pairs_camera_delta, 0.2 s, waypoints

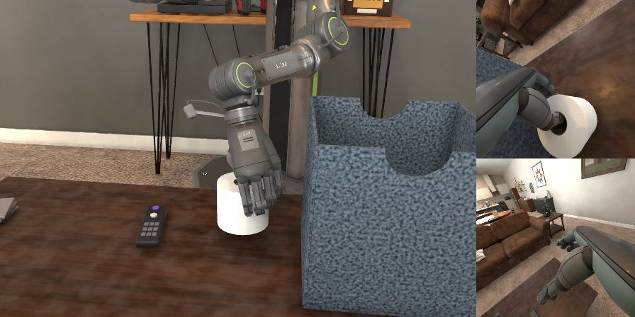R -380 -565 1044, 26 89 -38, -90 8 -44, 114, tips 18 -13 147, 25 124 148, 5 125 149, -15 125 145, -33 123 122. L 21 86 951, 9 78 62, -24 -59 77, 29, tips 18 -33 147, 25 -81 149, 5 -78 148, -15 -75 145, -33 -78 130. Camera 567, 1 -93 -38

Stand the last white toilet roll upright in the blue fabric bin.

R: position x=+0 y=+0 z=+0 rotation rx=+0.1 ry=+0.0 rz=+0.0 thumb thumb_x=+0 thumb_y=+0 thumb_z=+0 middle middle_x=+0 middle_y=+0 middle_z=+0 ring ring_x=+0 ring_y=+0 ring_z=+0 | L: position x=-1 y=-55 z=-36 rotation rx=+0.6 ry=+1.3 rz=+0.8 grip=-15 thumb thumb_x=+1 thumb_y=-8 thumb_z=-2 index index_x=+0 index_y=+7 index_z=-2 middle middle_x=+0 middle_y=+1 middle_z=+0 ring ring_x=+0 ring_y=+0 ring_z=+0 little little_x=+0 little_y=+0 little_z=+0
